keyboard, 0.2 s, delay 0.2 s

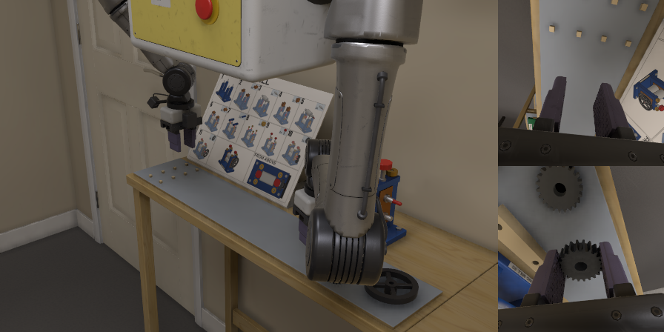R 141 595 1013, -3 100 4, -89 -1 -45, 41. L -170 550 1401, 0 100 0, 75 0 66, 34. Base. Camera 668, 0 40 92, 100 -1 0

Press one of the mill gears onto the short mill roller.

R> d36 f5 w8 i12 q2 j9 x10
